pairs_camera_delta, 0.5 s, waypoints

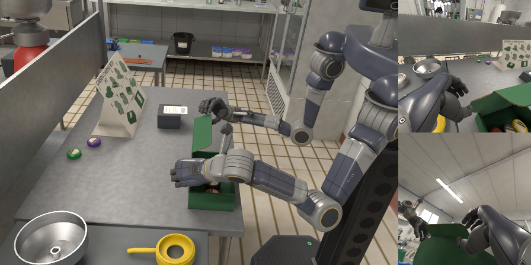R 42 -57 1227, -44 56 -71, -23 -83 -51, 32, tips 16 25 124, 21 74 123, 4 71 125, -12 70 122, -27 68 110. L -27 115 976, -4 28 96, 100 7 2, 29, tips 15 -24 124, 21 -69 125, 4 -69 126, -12 -69 122, -27 -71 109. Base. Camera 840, 6 -85 -53

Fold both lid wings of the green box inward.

R: position x=+1 y=-41 z=+19 rotation rx=-1.0 ry=+10.9 rz=-17.7 grip=-2 thumb thumb_x=+0 thumb_y=-1 thumb_z=+0 index index_x=+0 index_y=-5 index_z=+2 middle middle_x=+0 middle_y=-1 middle_z=+1 ring ring_x=+0 ring_y=-1 ring_z=+0 little little_x=+0 little_y=+4 little_z=-1 | L: position x=+0 y=+0 z=+0 grip=+1 thumb thumb_x=+0 thumb_y=+0 thumb_z=+1 index index_x=+0 index_y=+0 index_z=+0 middle middle_x=+0 middle_y=+0 middle_z=+0 ring ring_x=+0 ring_y=-1 ring_z=+0 little little_x=+0 little_y=+0 little_z=+0 | base forward=+0 left=+0 turn_left=+0.0
